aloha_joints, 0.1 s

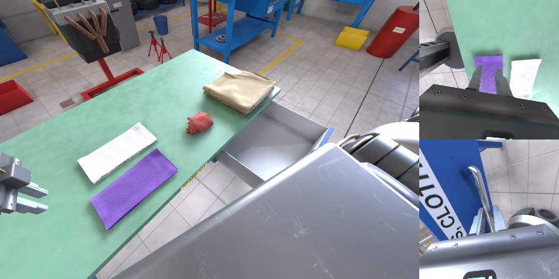R joints -3 81 -116 84 72 8 -13, 135 -604 671, 67 22 -71, -67 -21 -71, 18. L joints 132 35 -120 137 -63 20 -83, 386 240 1001, 0 0 -100, 100 0 0, 28. Torso joints 679. Base. Head -30 54. Camera 114 -37 1365, 51 -29 -81, -50 -87 0
[2.308, 0.615, -2.102, 2.388, -1.097, 0.355, -1.448, 0.25, -0.049, 1.416, -2.028, 1.458, 1.264, 0.146, -0.224, 0.17, 0.679, 0.000, 0.000, 0.000, -0.525, 0.942]

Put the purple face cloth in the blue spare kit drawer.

[2.308, 0.615, -2.102, 2.388, -1.097, 0.355, -1.448, 0.25, -0.050, 1.416, -2.027, 1.457, 1.265, 0.146, -0.222, 0.32, 0.679, 0.000, 0.000, 0.000, -0.525, 0.942]
